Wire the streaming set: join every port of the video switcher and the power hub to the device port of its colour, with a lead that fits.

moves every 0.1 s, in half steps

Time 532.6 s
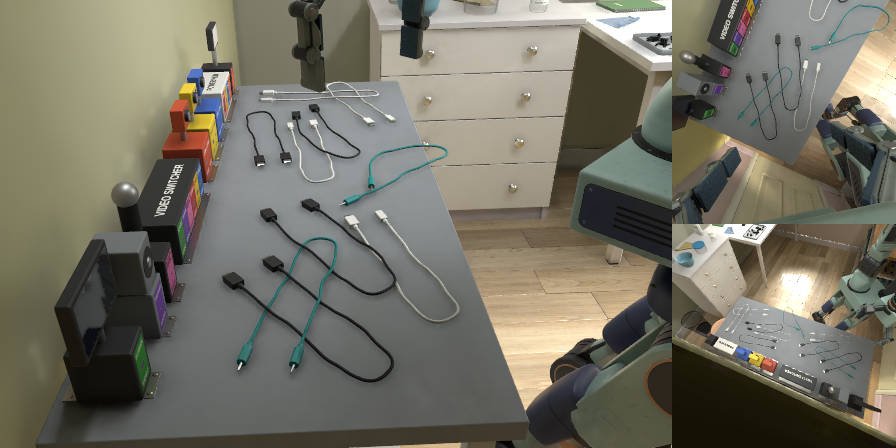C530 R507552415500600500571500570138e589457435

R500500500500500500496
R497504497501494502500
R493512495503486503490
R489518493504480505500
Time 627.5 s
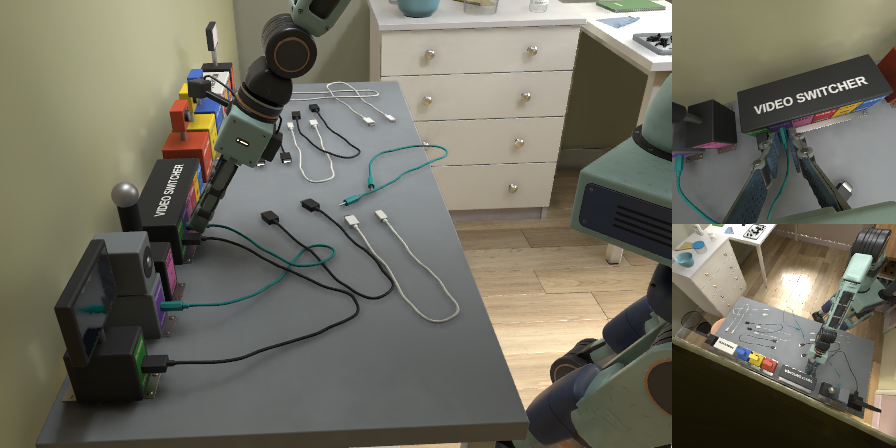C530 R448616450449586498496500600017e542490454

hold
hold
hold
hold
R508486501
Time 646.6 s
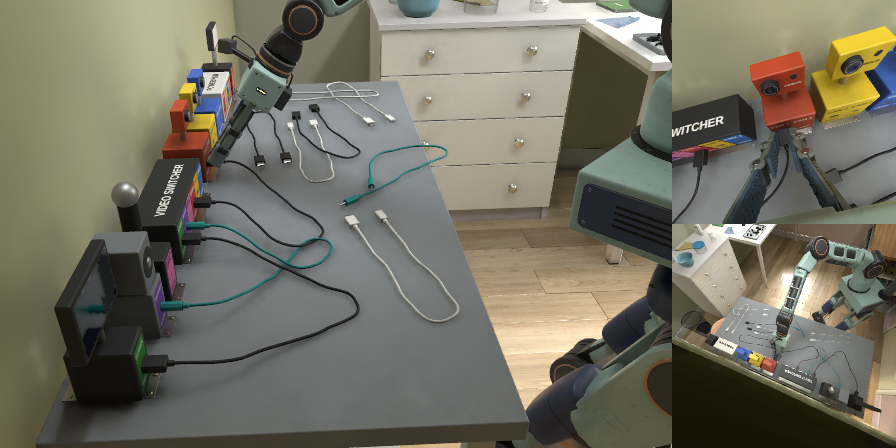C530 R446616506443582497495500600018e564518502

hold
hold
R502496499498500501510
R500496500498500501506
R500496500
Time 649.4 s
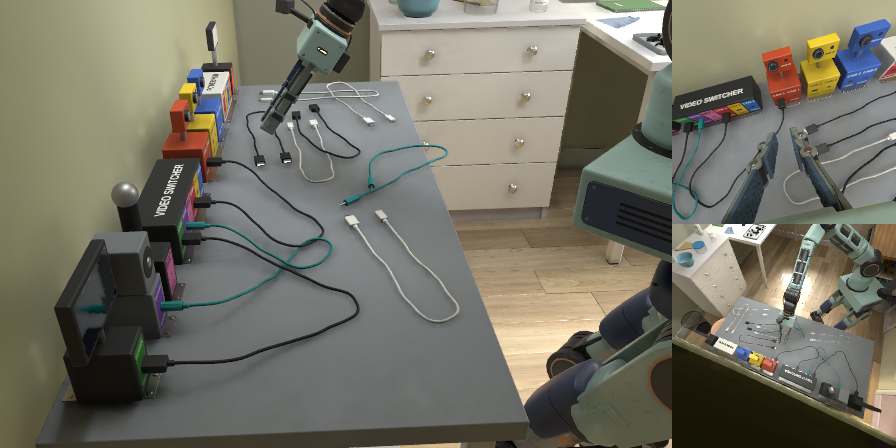C530 R470601506442582496493501600024e587499506

B506483521
B507480524
B508478526
B510475530
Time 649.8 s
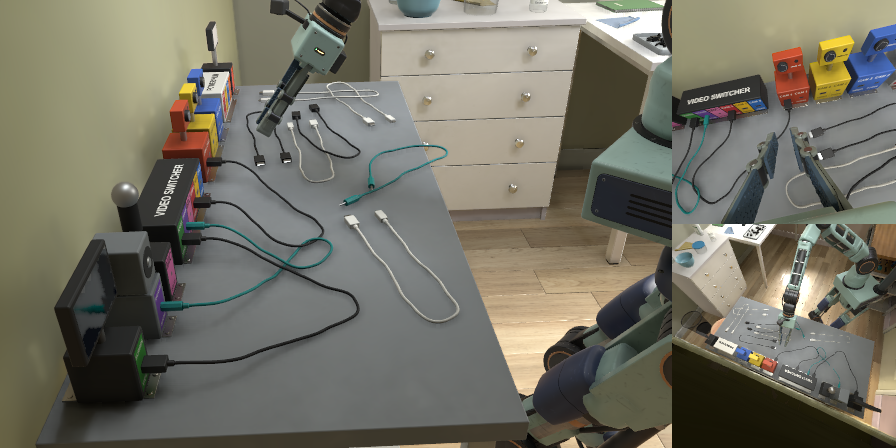C530 R468601504443582491486500599024e585499512

B511472533
B511470535
B512468537
B513467539
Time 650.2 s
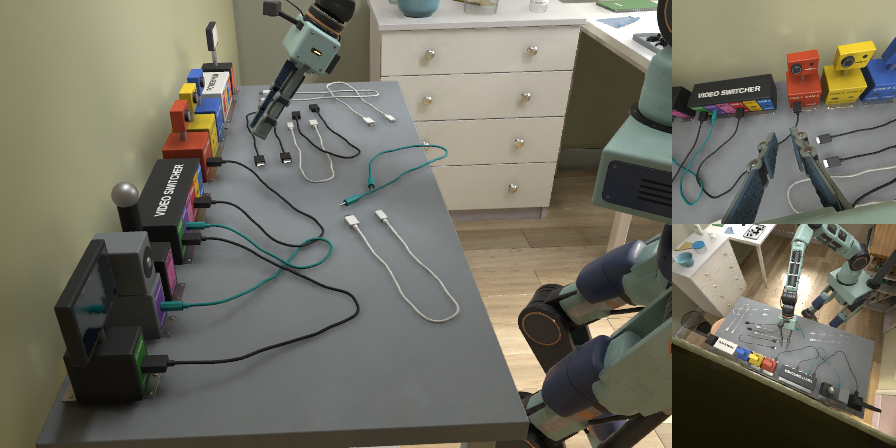C530 R466600501444582485476500597024e581499521

B513465542
B514464544
B515463544
B515462545
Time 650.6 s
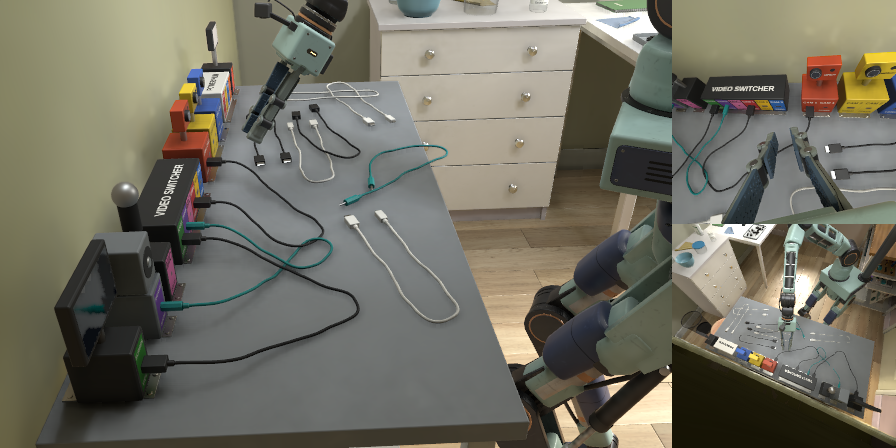C530 R464600496446582479465500594024e575499532

B515462546
B515462546
B515462545
B514463544
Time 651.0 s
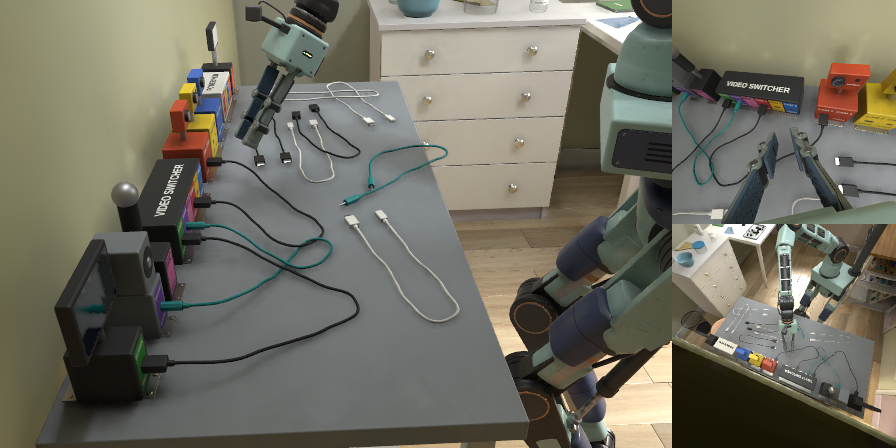C530 R462601491450582471450501587024e567499542

B514463544
B514463544
B514465542
B513467540
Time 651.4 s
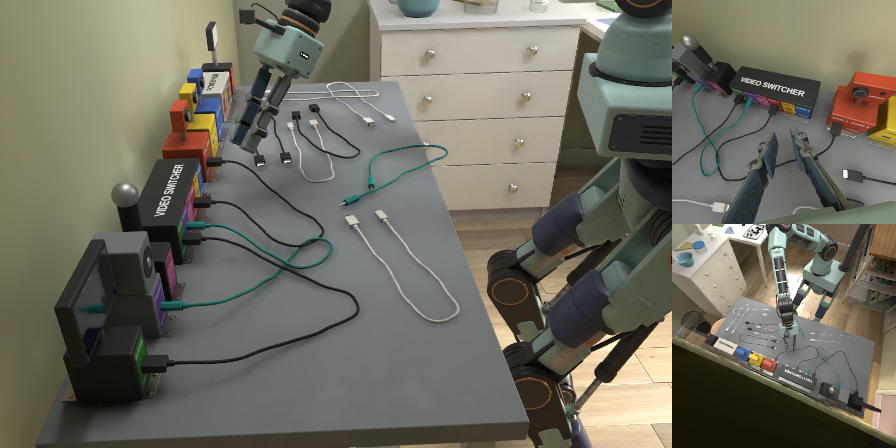C530 R461601486454582465439501579024e558499550

B513468538
B512469536
B511472533
B509474531
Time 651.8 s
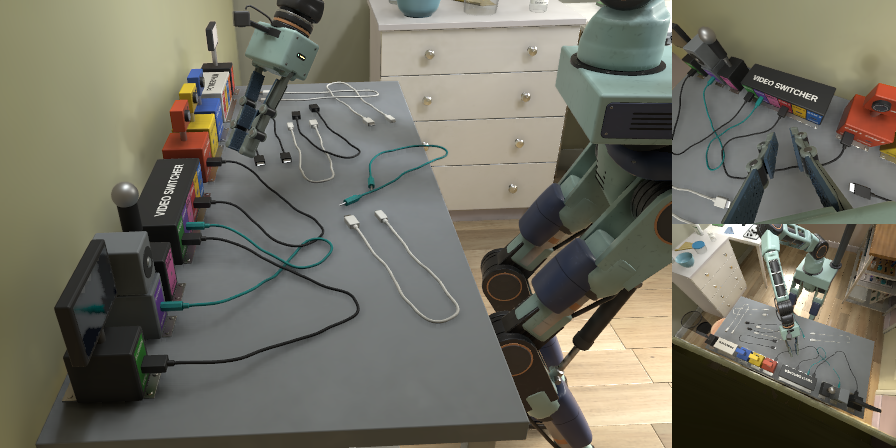C530 R461601482459582460431501572024e550499556

B508477528
B508479525
B507483520
B505485518
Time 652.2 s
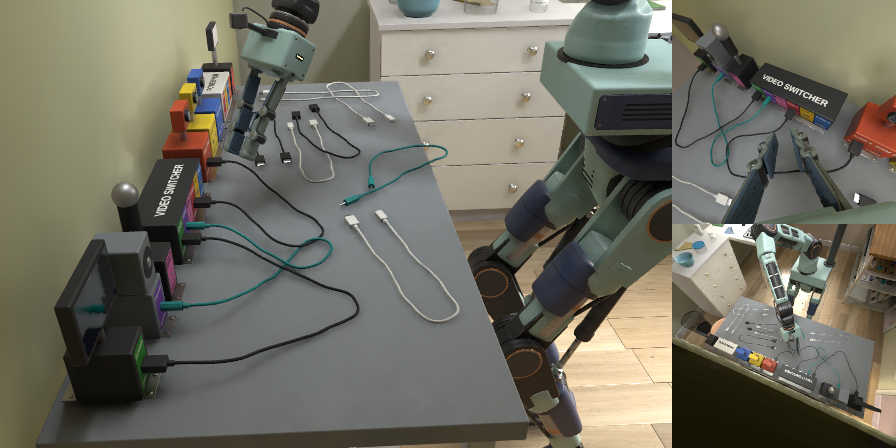C530 R461601479462582457425501567024e544499560

B504488514
B503491510
B502494506
hold
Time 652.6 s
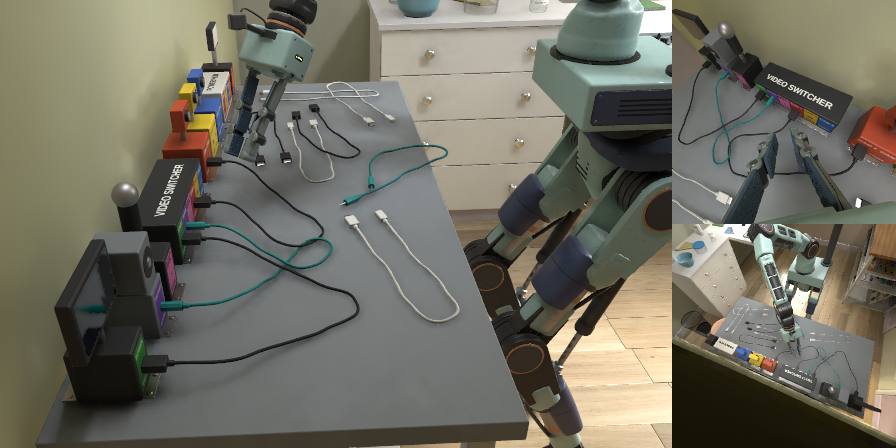C530 R461601478463582455423501564024e542499562

hold
hold
hold
hold
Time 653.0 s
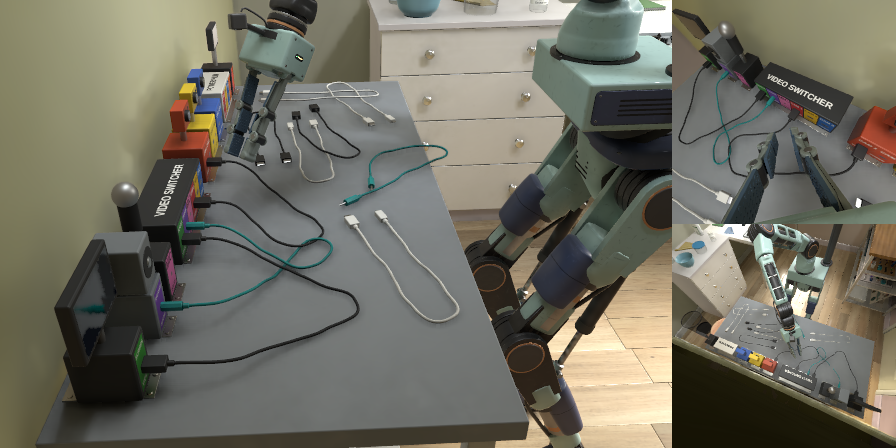C530 R461601478463582455423501564024e542499562

R503502510500494500500
R505504523500486500500
R507504539500476500500
R510506548500468500503
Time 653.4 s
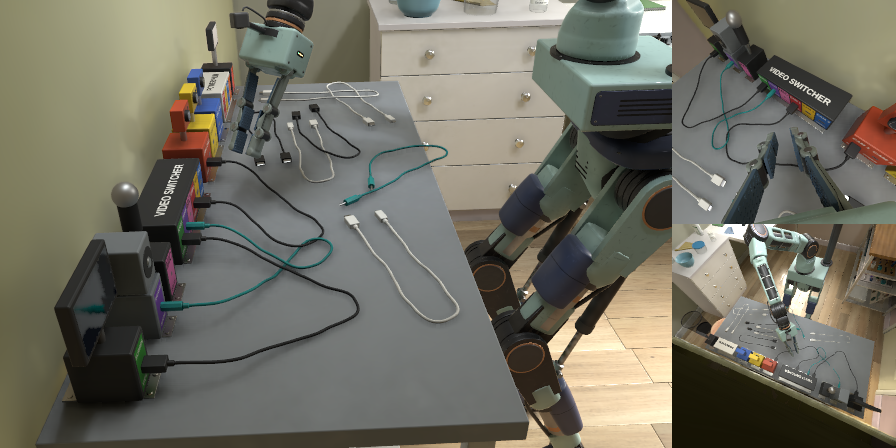C530 R462601484470582451415500553024e542506570

R511506554500466500500
R513506554500466500500
R513508554500464500500
R511508554500464500500
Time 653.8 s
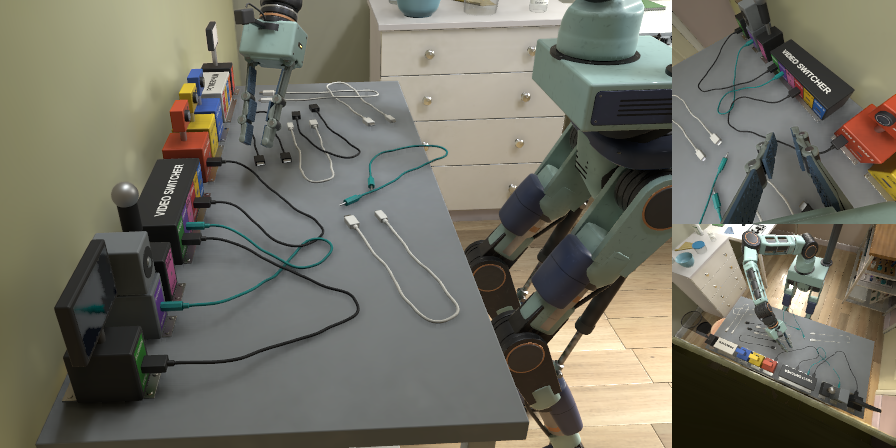C530 R465603494482582446405500532027e545521584

R511508554500466500500
R513508552500466500500e505550521
R513508552500464500503
R512510556500466500500
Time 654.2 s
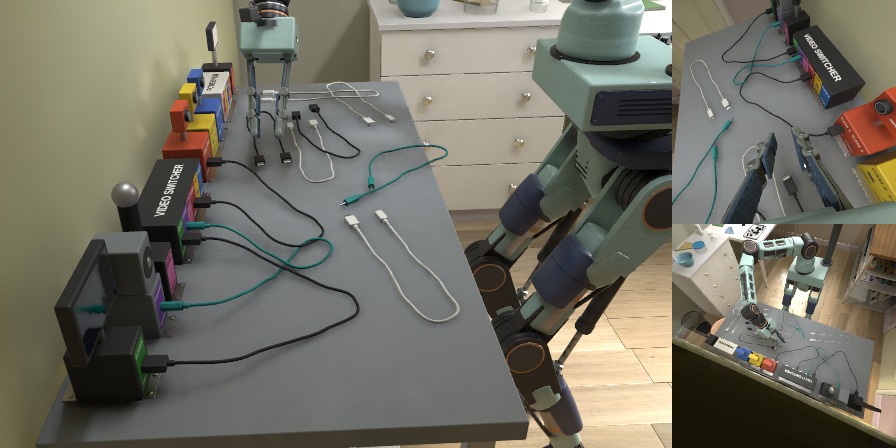C530 R468605508498582442400500503030e546532589

R512512558500466500500
R514516560502466500500
R516528563502474500500
R516536563502482500500
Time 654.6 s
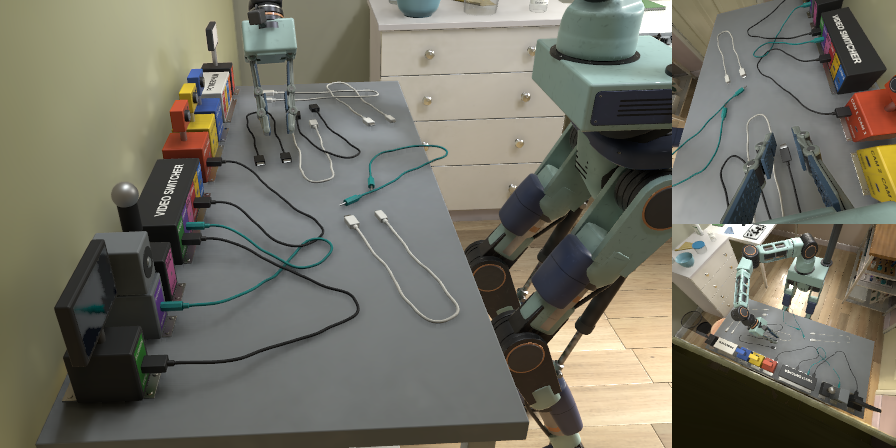C530 R471608520510582443402500483030e546537589

R511532550500490500500e509526511
R506524531
R502512512
hold
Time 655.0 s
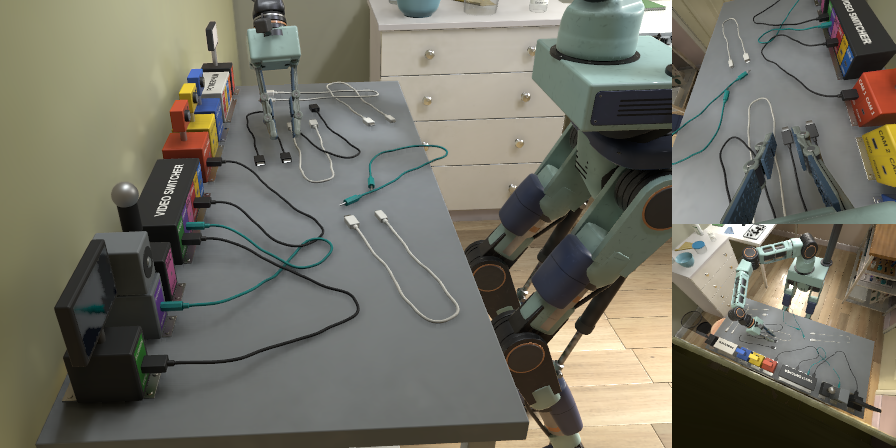C530 R473614528512582443402500478030e547542591

R500500500
R500500500
hold
hold
R498512498502500498496
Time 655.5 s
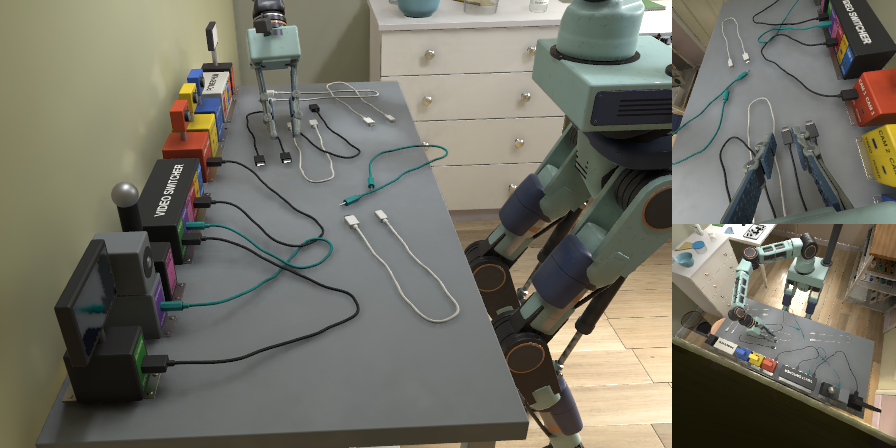C530 R473614528512582444402500478030e547541591

R499524496502502498500
R499534494
R501538494
R501532496500500498500
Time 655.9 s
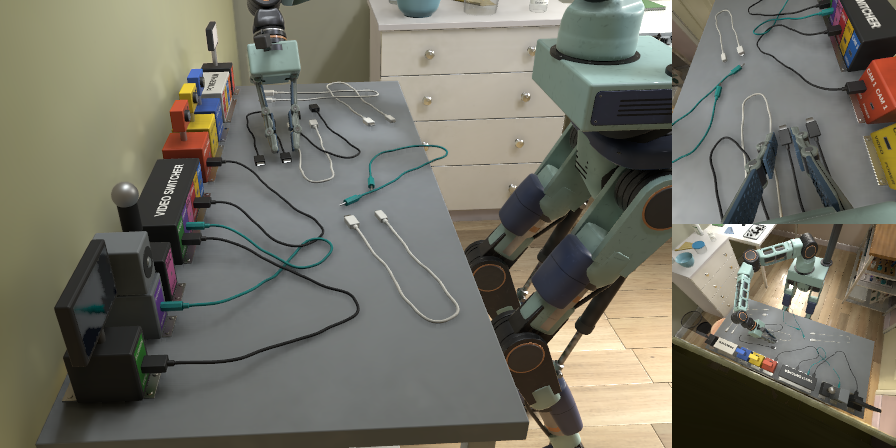C530 R472621526513582444402501479026e546544590

R500522498
R500512500
hold
hold
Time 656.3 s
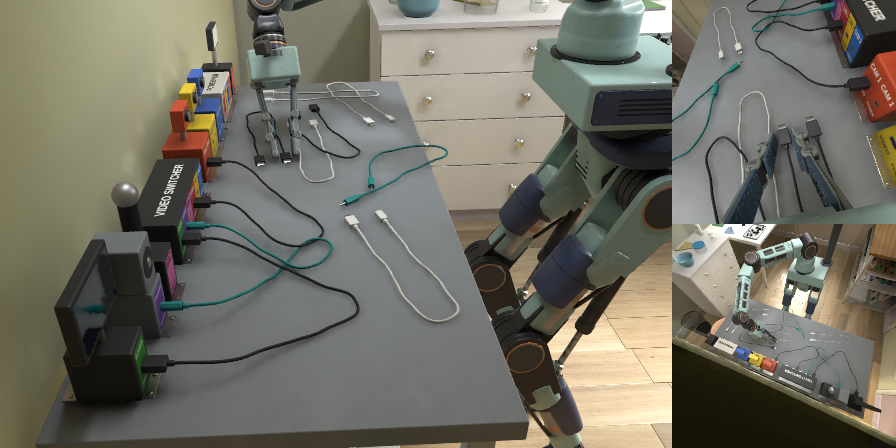C530 R472623526513582444402501479026e545546589

R500504502502500500474
hold
hold
hold
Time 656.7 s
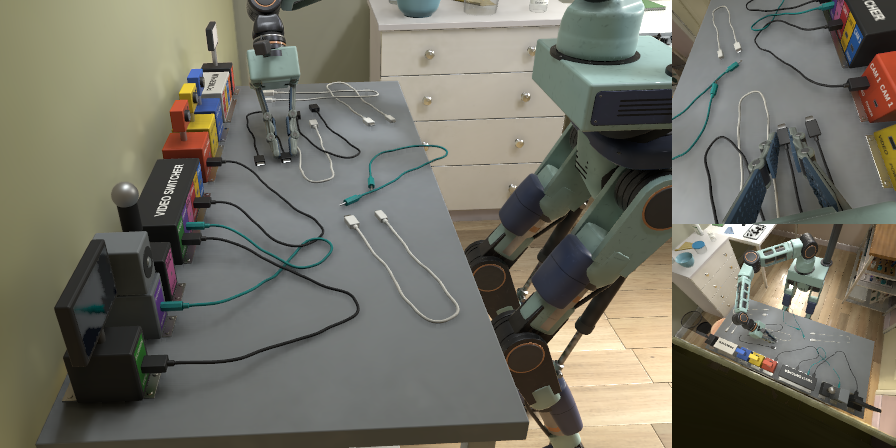C530 R472623526513582445402501479018e545545589

hold
hold
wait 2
R502486500
R502464500500502500500
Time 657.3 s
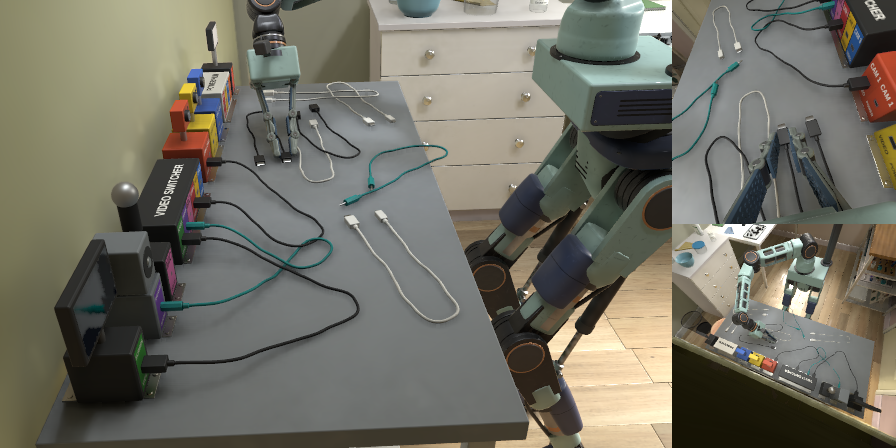C530 R472623526513582445402501479018e546545589

R498440502500508500500e513470512
R496430501500516500500e518464517
R494446501500526500500e527468524
R492468501498534500500e531474526
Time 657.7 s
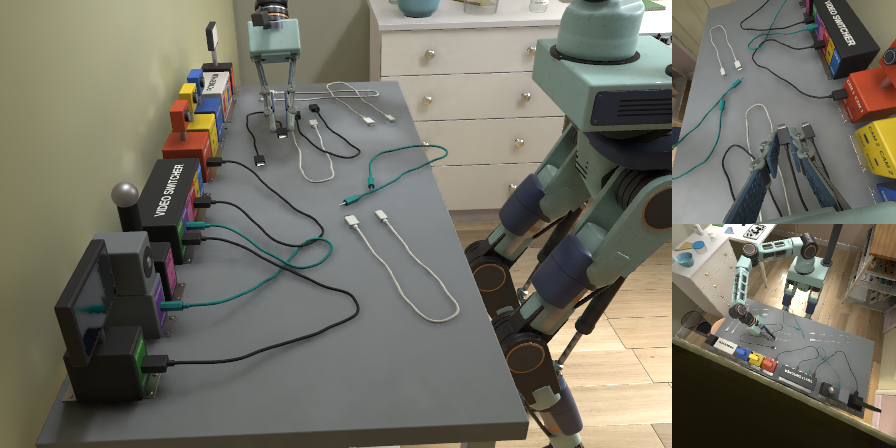C530 R472610526508583445401501488018e550537593

R490486503498536500500
R490496503500536500500
R490500501500536500500
R490500503500538500500
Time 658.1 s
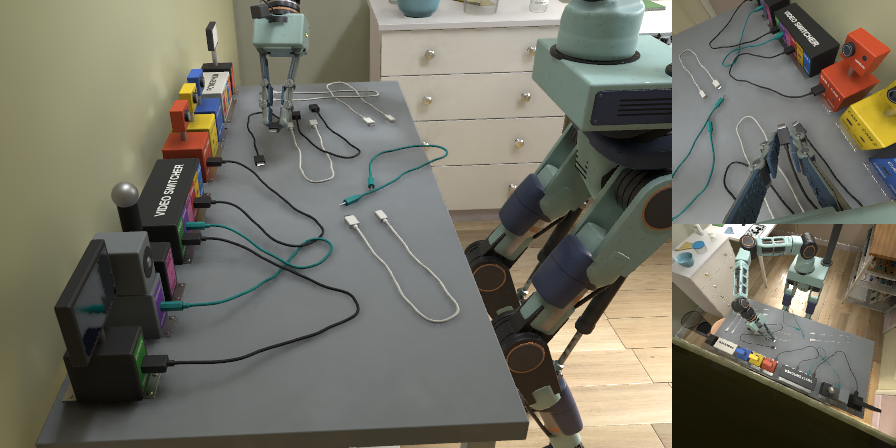C530 R469608527492583444401501516018e556532598

R490500503500536500500
R490500503500536500500
R490500503500536502500
R492500503500536502500e514460498
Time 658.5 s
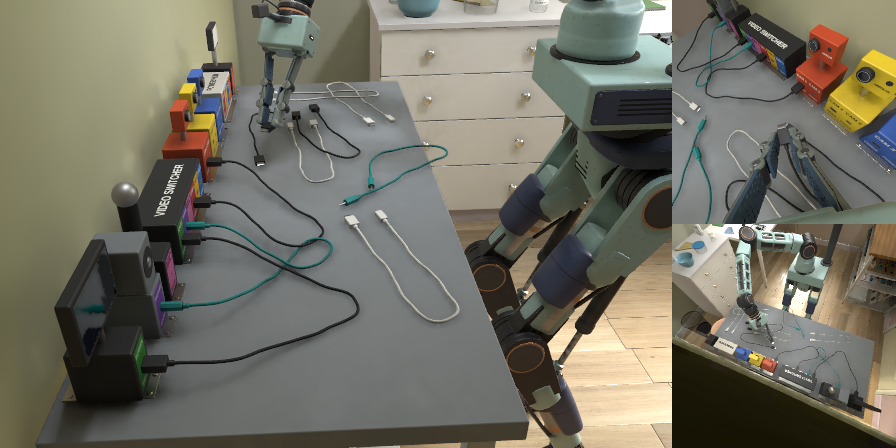C530 R467608527475583449411501545018e560524599

R490500501500538500500e509456491
R490500501500536500500e501444478
R490500501500536500500e496432467
R490500501500536500500e490426454
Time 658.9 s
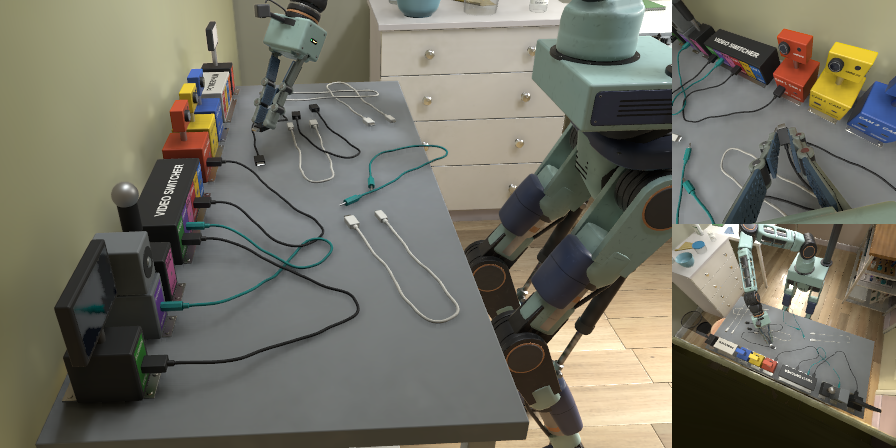C530 R464608528462582458427501568018e561512595

R490500503500536498500e484422439
R490500501502538498500e480418423
R490500501502538500500e477416404
R492502501500538500500
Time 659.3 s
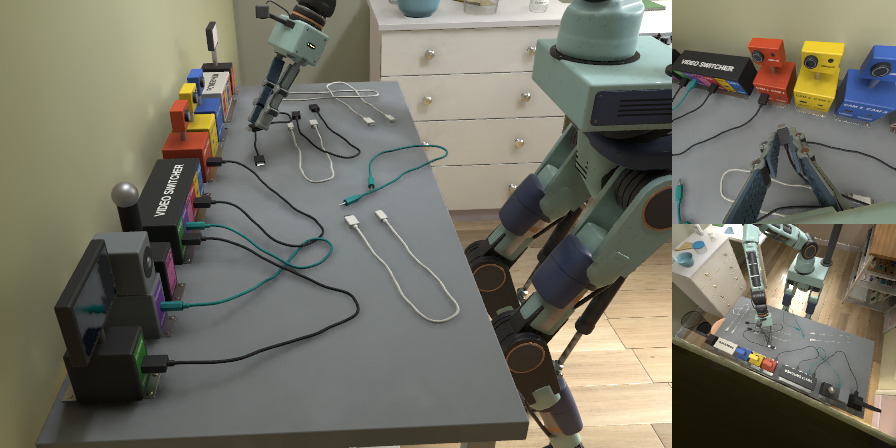C530 R462608528452583471449501586018e557494579

R490500503500538498500
R490500503502538498500
R488500502502538498500
R483502504502538500500
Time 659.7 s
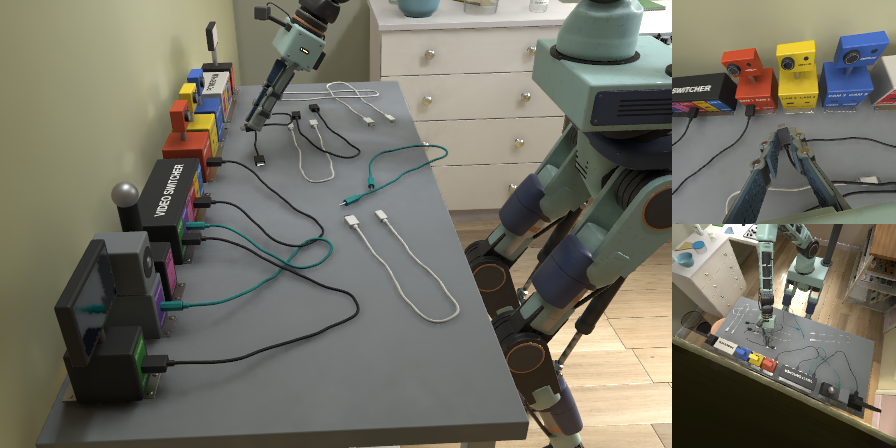C530 R460608528446583485474501597018e552481550

R479514505502536500500
R471524504502532500500
R467534504502520500500
R465538501
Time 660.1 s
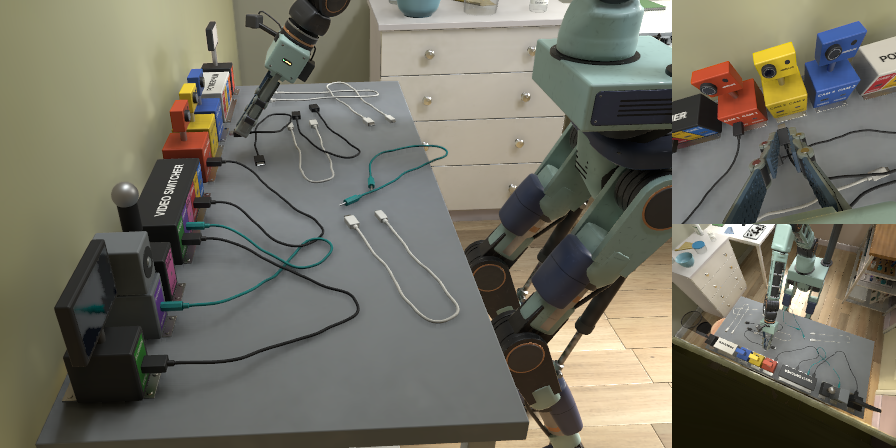C530 R454613528444583497496501600018e545484529

R474528500
R486512498
R496502499
hold
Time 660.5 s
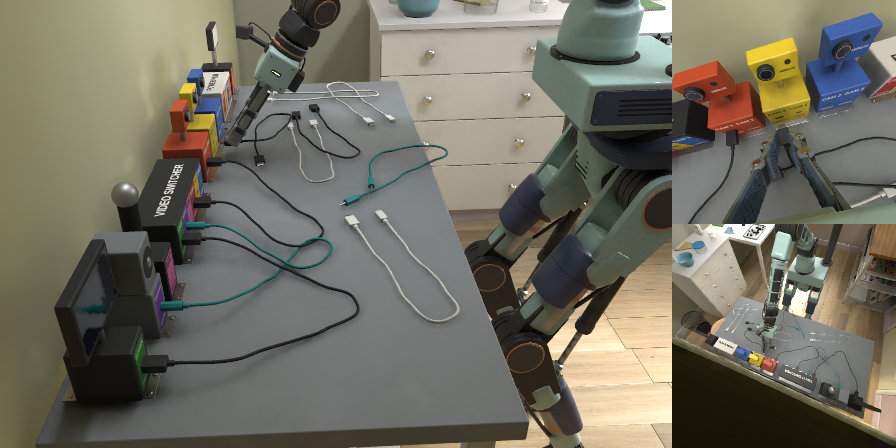C530 R450616528444582498496500600018e542488528

R500500500
hold
hold
R490500499500502500500
R482500500
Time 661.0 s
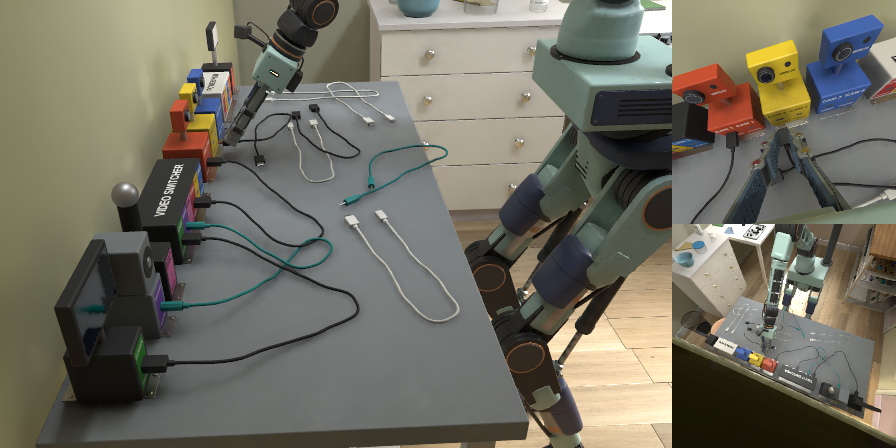C530 R449616528443582498497500600018e542488528

R484502500
R488500500500500502500
R488500500
R486500500
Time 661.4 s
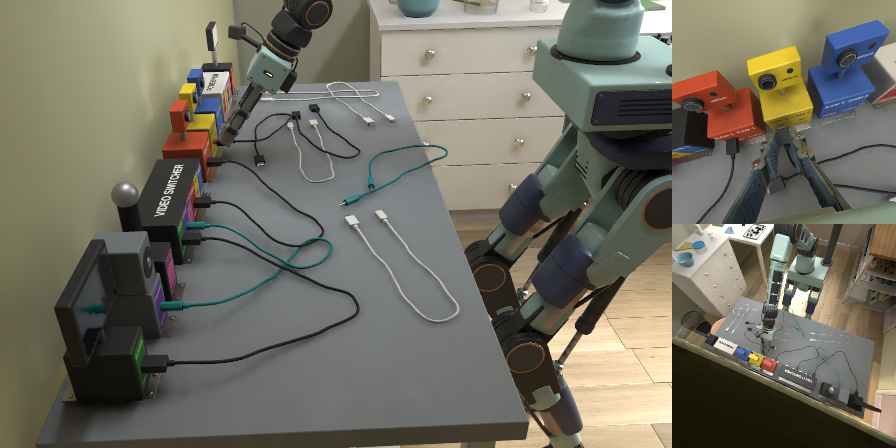C530 R446616528443582498497500600018e541490529

R478498499
R472496498
R466496499
R460494499
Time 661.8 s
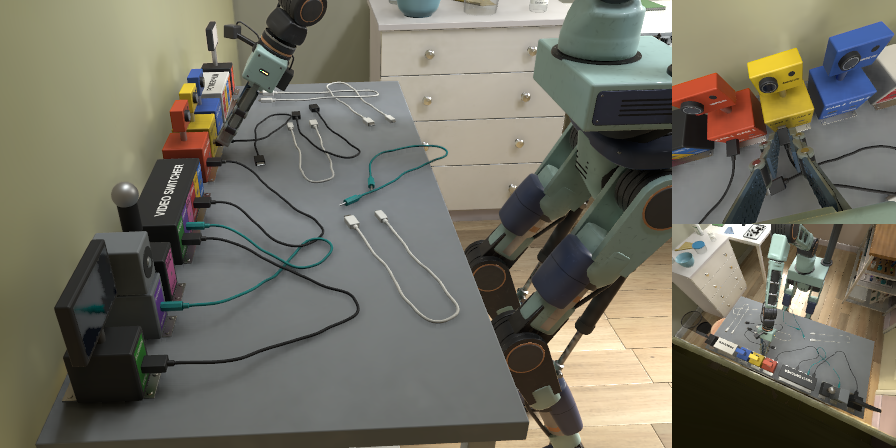C530 R446616528446584498497500600018e540490532

R460494499
hold
hold
R464496499
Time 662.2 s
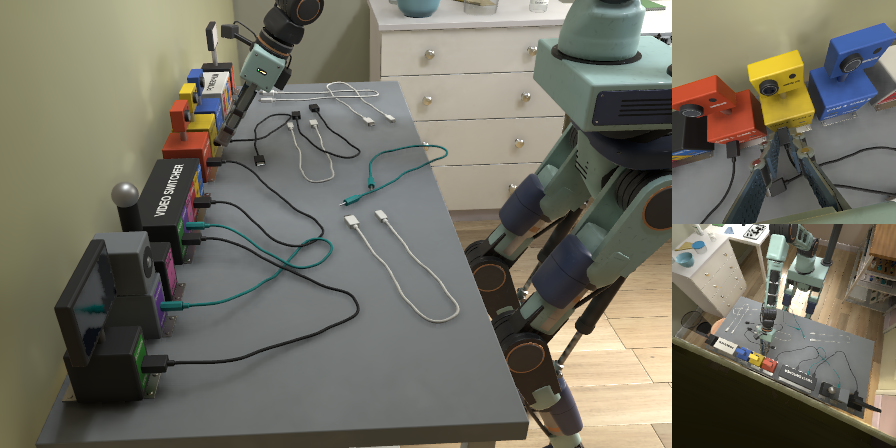C530 R445616528446584498497500600018e540491534

hold
hold
hold
hold
